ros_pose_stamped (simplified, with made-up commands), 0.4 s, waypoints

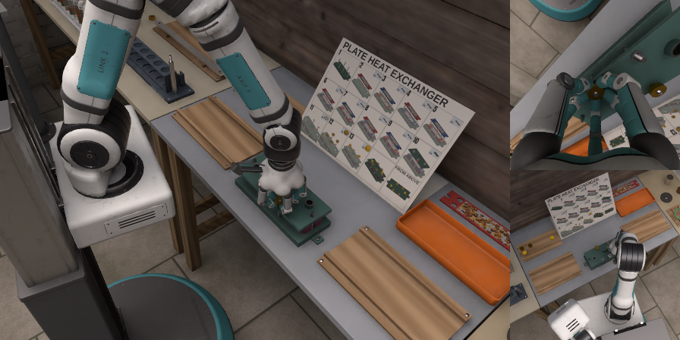R 415 -106 82, 9 9 -99, 99 12 10, 21, tips 0 -18 145, 18 -8 147, 13 14 147, -9 15 146, -16 -4 145. Base. Camera 50 -701 886, 31 63 -71, 90 -43 2
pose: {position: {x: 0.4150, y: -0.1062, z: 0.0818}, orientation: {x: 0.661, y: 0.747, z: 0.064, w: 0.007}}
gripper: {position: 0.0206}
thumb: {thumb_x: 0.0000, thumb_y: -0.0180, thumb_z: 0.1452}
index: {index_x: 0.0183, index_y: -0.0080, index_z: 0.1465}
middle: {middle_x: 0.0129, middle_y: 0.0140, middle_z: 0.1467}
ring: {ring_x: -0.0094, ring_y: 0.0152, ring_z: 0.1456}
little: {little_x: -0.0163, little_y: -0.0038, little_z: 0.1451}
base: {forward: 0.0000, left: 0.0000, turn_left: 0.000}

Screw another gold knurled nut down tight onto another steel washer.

pose: {position: {x: 0.4158, y: -0.1049, z: 0.0821}, orientation: {x: 0.766, y: 0.640, z: 0.066, w: -0.004}}
gripper: {position: 0.0058}
thumb: {thumb_x: 0.0000, thumb_y: -0.0055, thumb_z: 0.1383}
index: {index_x: -0.0006, index_y: 0.0070, index_z: 0.1326}
middle: {middle_x: -0.0043, middle_y: 0.0002, middle_z: 0.1337}
ring: {ring_x: -0.0004, ring_y: -0.0027, ring_z: 0.1337}
little: {little_x: 0.0025, little_y: -0.0056, little_z: 0.1352}
base: {forward: 0.0001, left: 0.0000, turn_left: 0.000}
